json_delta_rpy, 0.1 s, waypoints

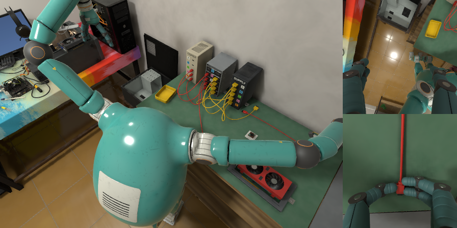R 384 -740 802, -3 -11 -99, 94 -34 1, 9, tips 0 -13 129, 12 12 129, -12 14 130. L 329 389 1221, 0 0 -100, 0 -100 0, 126, tips 0 75 145, 12 -74 147, -12 -74 147. Base. Camera -291 -296 1722, 55 28 -79, 41 -91 -4

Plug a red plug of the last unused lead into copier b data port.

{"right": {"position": {"x": 4.8, "y": 14.1, "z": 58.8}, "rotation": {"roll": 0.1, "pitch": 0.3, "yaw": 0.2}, "grip": 0.00, "thumb": {"thumb_x": 0.0, "thumb_y": 8.0, "thumb_z": -5.0}, "index": {"index_x": 0.0, "index_y": -6.0, "index_z": -3.0}, "middle": {"middle_x": 0.0, "middle_y": -9.0, "middle_z": -4.0}}, "left": {"position": {"x": -0.1, "y": 0.8, "z": -0.2}}, "base": {"forward": 0.1, "left": -0.1, "turn_left": 0.0}}
